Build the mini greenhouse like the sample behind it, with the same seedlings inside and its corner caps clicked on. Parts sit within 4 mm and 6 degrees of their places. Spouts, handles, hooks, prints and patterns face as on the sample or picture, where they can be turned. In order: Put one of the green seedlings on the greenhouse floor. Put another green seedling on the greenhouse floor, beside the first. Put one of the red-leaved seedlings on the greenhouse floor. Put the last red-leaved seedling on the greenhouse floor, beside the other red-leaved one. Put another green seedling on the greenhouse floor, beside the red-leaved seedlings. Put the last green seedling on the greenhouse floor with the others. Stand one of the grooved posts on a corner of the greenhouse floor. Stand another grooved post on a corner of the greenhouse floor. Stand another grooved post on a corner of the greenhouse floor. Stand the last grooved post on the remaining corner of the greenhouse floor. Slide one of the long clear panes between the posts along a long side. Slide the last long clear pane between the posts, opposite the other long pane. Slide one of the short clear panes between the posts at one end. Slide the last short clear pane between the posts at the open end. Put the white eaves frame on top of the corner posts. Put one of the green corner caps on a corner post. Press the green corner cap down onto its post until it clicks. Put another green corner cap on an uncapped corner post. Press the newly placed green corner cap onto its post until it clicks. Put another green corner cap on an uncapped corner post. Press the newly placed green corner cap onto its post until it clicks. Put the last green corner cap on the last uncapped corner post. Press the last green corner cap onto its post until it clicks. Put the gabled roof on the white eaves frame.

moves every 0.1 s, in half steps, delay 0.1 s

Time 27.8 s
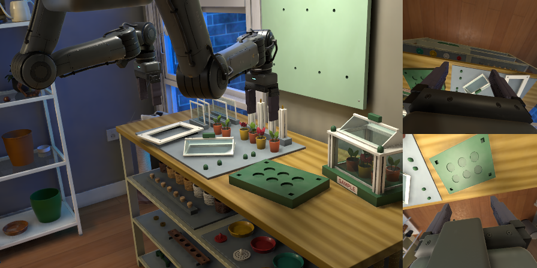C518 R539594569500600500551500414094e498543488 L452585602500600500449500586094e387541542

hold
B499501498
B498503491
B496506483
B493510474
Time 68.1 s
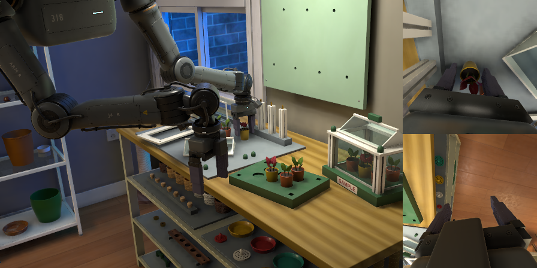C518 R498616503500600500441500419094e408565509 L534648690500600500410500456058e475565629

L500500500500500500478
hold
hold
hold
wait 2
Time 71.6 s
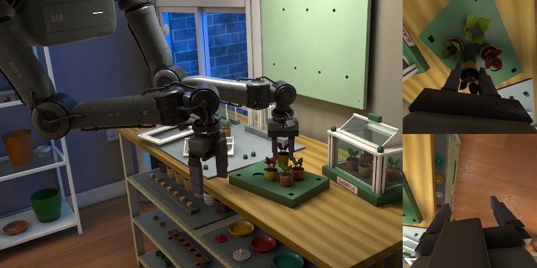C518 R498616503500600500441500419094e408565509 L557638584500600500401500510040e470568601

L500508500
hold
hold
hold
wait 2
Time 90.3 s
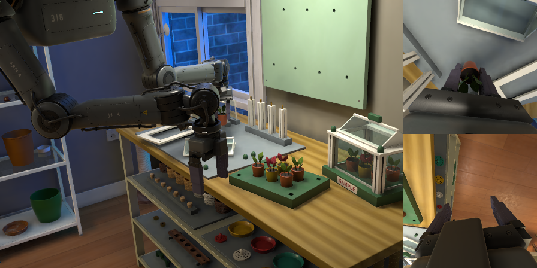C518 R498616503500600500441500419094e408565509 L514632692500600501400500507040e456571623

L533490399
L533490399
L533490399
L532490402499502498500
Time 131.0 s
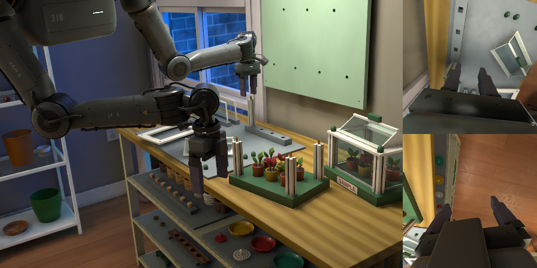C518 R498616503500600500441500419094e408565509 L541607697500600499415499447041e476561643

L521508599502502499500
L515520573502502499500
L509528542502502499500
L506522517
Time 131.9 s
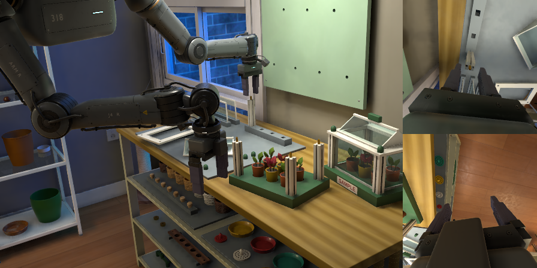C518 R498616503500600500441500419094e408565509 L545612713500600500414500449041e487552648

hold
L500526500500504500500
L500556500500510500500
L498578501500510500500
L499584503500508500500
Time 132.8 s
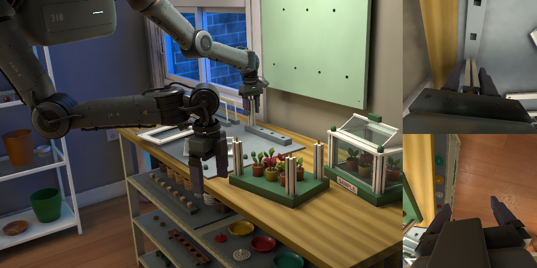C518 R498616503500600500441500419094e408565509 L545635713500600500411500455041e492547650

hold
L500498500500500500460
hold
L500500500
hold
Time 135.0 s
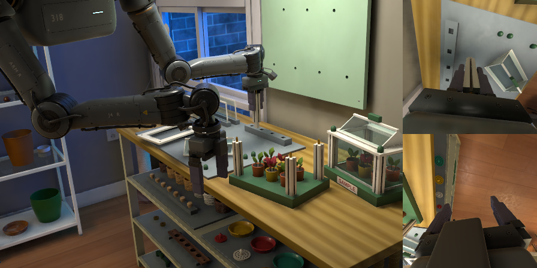C518 R498616503500600500441500419094e408565509 L546618667500600501416501445027e470567630

L501504393498492501500
L501504393498492501500
L501504393500492500500
L501504393500492500500
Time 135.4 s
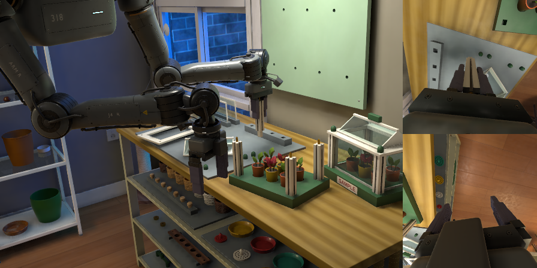C518 R498616503500600500441500419094e408565509 L546619643500600500420500440027e465569627

L503506392498494501500
L504508394498494501500
L503514401499492498500
L501526428
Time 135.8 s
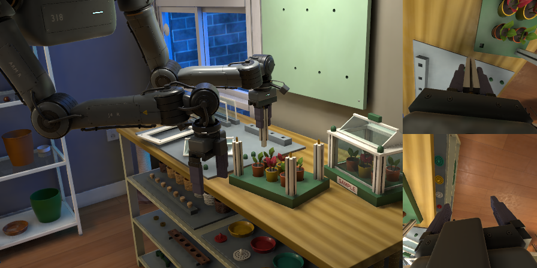C518 R498616503500600500441500419094e408565509 L547621619500600500423500436027e466569623

L500532460500498500500
L501520484
L500506496
hold
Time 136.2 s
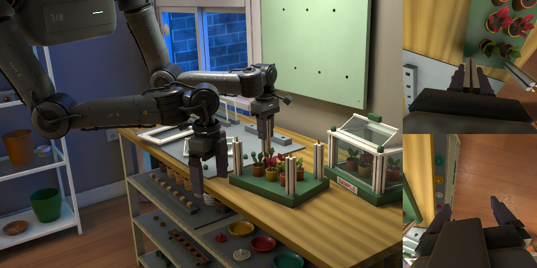C518 R498616503500600500441500419094e408565509 L547626611500600500424500435027e466570616

hold
hold
hold
hold
L501506502500506500500
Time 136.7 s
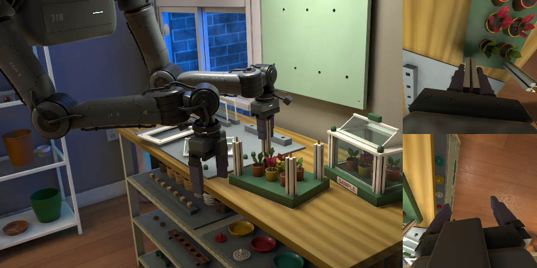C518 R498616503500600500441500419094e408565509 L547626611500600500424500435027e466570616

L499514503500512500500
L498520501500510500500
L500520500500506500500
L500520500
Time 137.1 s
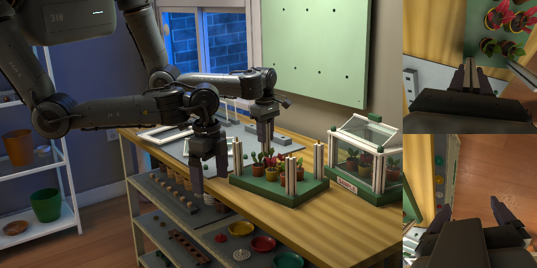C518 R498616503500600500441500419094e408565509 L546630612500600500420500440027e465570612

L498522501
L496516500
hold
hold
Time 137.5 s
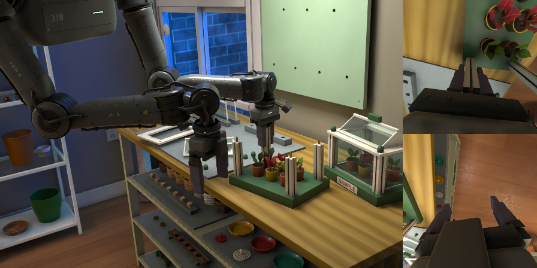C518 R498616503500600500441500419094e408565509 L546632612500600500420500440027e465571608

L498512501
L496522500
L496526500
L494524501
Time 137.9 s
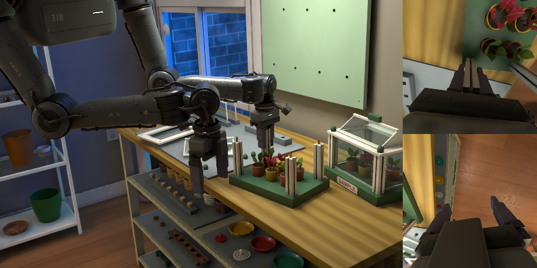C518 R498616503500600500441500419094e408565509 L546635612500600500420500440027e465570605

L494516501
hold
hold
L497506499
L500502500501500502514
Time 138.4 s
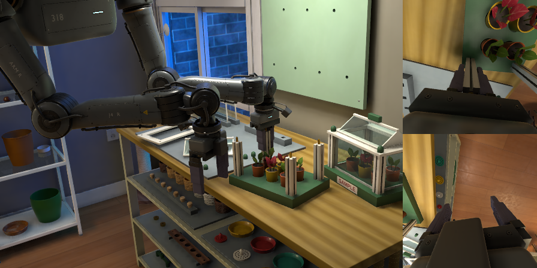C518 R498616503500600500441500419094e408565509 L546636612500600500420500440027e465570604

L500500500
hold
L500500500500500500500
hold
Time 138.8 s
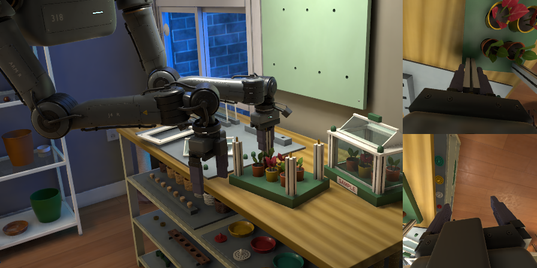C518 R498616503500600500441500419094e408565509 L546636612500600500420500440039e465570604

hold
hold
hold
L500470500
L501438502
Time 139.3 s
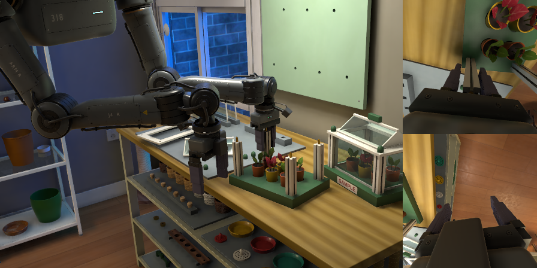C518 R498616503500600500441500419094e408565509 L546635611500600500420500440041e465570607

L503416505
L501408502
L497420499e508486581
L496440497e500492545
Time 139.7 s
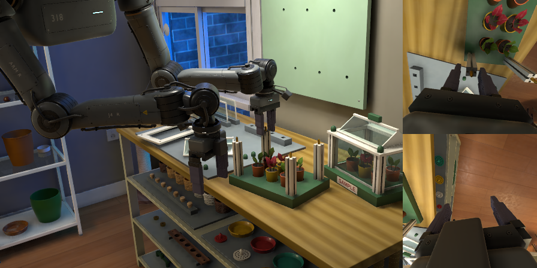C518 R498616503500600500441500419094e408565509 L547617612500600500420501440041e467568628

L496468497
hold
hold
hold
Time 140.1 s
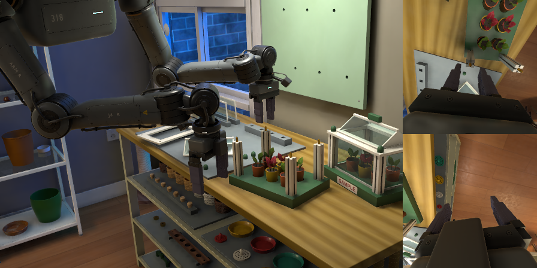C518 R498616503500600500441500419094e408565509 L546611612500600500420500440041e467568630

B502504500
B506515500
B512527500
B514533500
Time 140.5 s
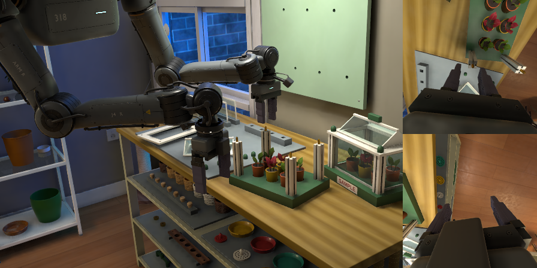C518 R503616506500600500441500419094e413566512 L552611615500600500420500440041e473568634

B512528500
B506515500
hold
hold
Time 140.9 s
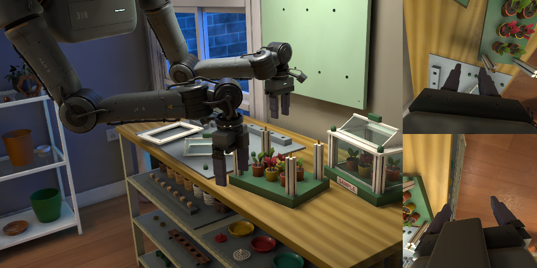C518 R511616511500600500441500419094e421565517 L560611620500600500420500440041e481568638

hold
hold
hold
hold
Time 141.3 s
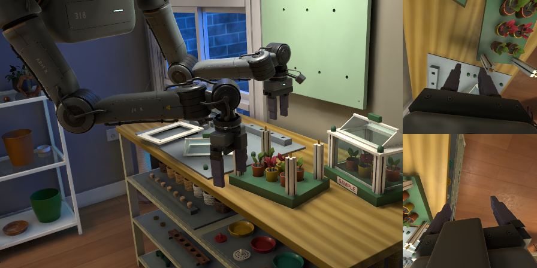C518 R511616511500600500441500419094e420565517 L559611619500600500420500440041e480568638

L493500528500500500485
L485500556
L477502580500502500500
L475504595
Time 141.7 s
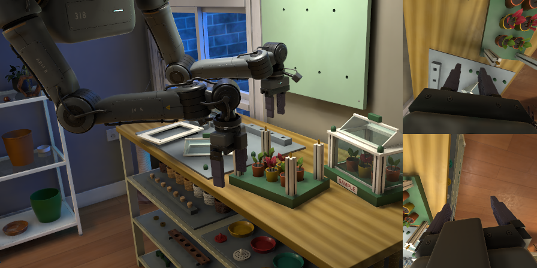C518 R511616511500600500441500419094e420565517 L556611630500600500419500441031e476568641

L475502599500502500500
L473500600
L474502602500502500500
L473504600501504502500
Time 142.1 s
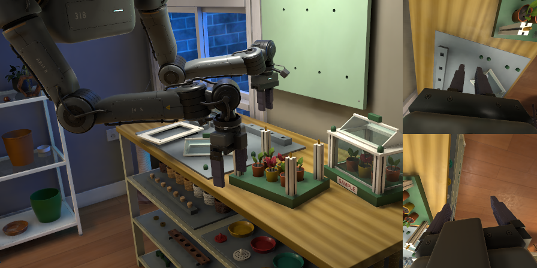C518 R511616511500600500441500419094e420565517 L550611653500600499419499442026e469568643

L473502600
L474502602502502499500
L475502599502502499500
L475502599
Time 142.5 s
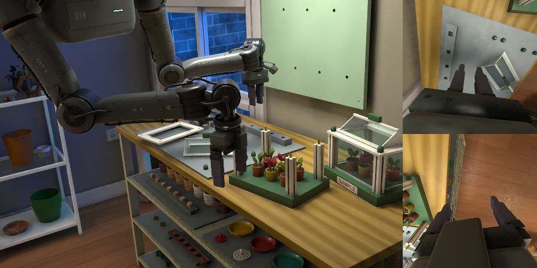C518 R511616511500600500441500419094e420565517 L544612675500600499417500444026e468568644

L474502602502502499500
L473502600
L473502600501502502500
L476500601
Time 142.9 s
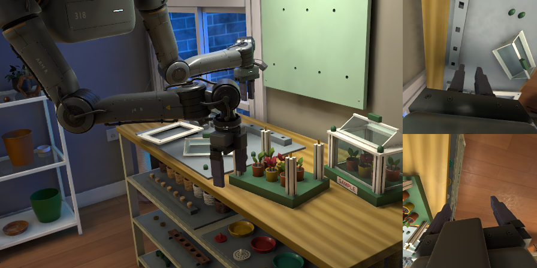C518 R511616511500600500441500419094e420565517 L538613698500600499417499445026e472567646

L476500601502502499500
L475500599502504499500
L473502600
L474500602
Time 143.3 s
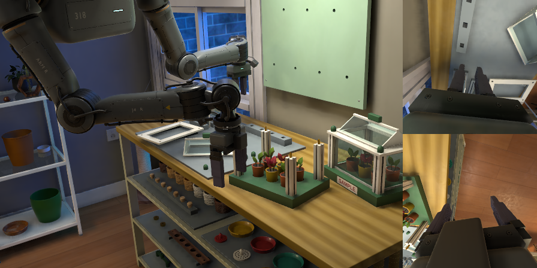C518 R511616511500600500441500419094e420565517 L532613720500600499415500447026e480563653

L474500602502502499500
L474500602
L474500602503502501500
L476500596503502501500
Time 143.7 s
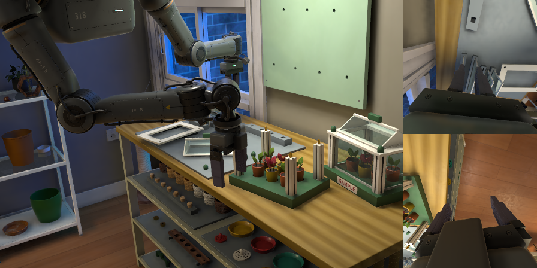C518 R511616511500600500441500419094e420565517 L526613742500600499415500448026e488553664

L480500579
L486498558
L493498530
L498500510500502500500
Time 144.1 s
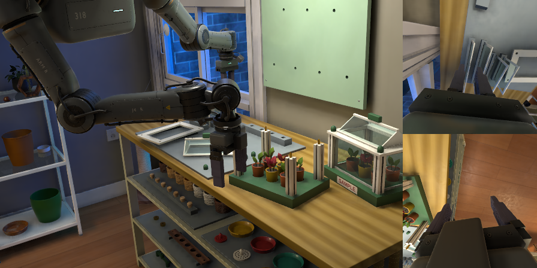C518 R511616511500600500441500419094e420565517 L523613755500600500414500448026e491543674

hold
hold
hold
hold
R500504500 L500504500
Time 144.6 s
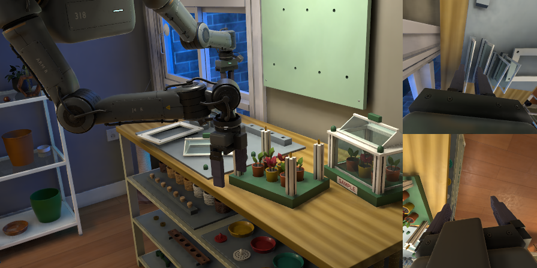C518 R511616511500600500441500419094e420565517 L523614755500600500414500449026e491543675

R500518500e500518500 L500518500e502518499
R500534500e500536500 L500532500e502536499
R497540499e500544500 L499538498e500544500
R500532500e500536500 L500532500e500536500
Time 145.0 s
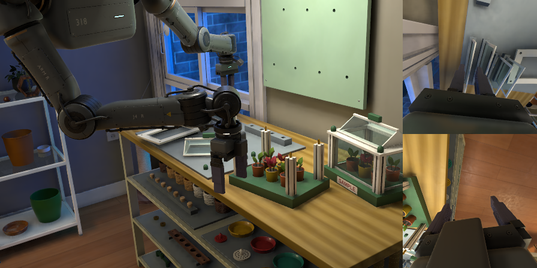C518 R511622511500600500441500419094e420572517 L523620755500600500414500449026e491549675

R500520500e500522500 L501520502e500522500
Le500506500
hold
hold
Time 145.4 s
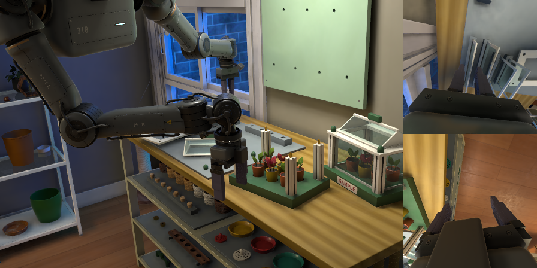C518 R511625511500600500441500419094e420575517 L523622756500600500414500449026e491551675

hold
R500500500
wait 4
L500520500
L500540500
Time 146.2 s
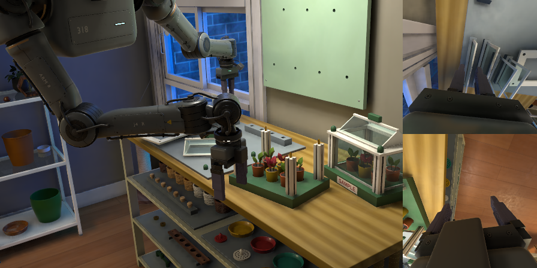C518 R511625511500600500441500419094e420575517 L523624756500600500414500449026e491551675

L499554498
L500558500
L500548500
L500532500502500499500
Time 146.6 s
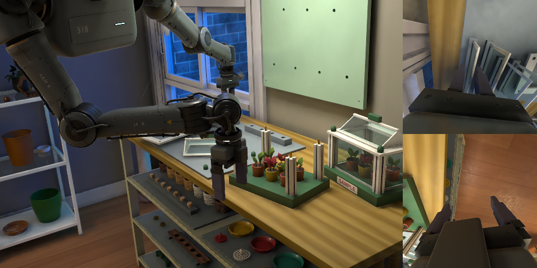C518 R511625511500600500441500419094e420575517 L523636755500600499414500449026e492546679

L500516500
hold
L501500502
L500500500500500500474
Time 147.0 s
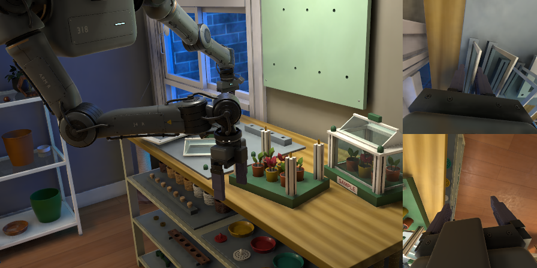C518 R511625511500600500441500419094e420575517 L523638755500600500414500449026e492545680

L500500500
hold
hold
hold
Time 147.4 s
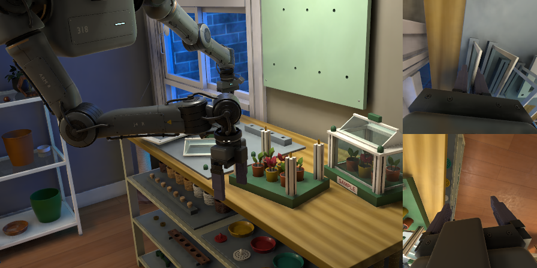C518 R511625511500600500441500419094e420575517 L523638755500600500414500449007e492545680

hold
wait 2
R500496500 L500496500e501492502
R500484500e500482500 L500484500e501480502
R501466502e500468500 L501466502e500468500
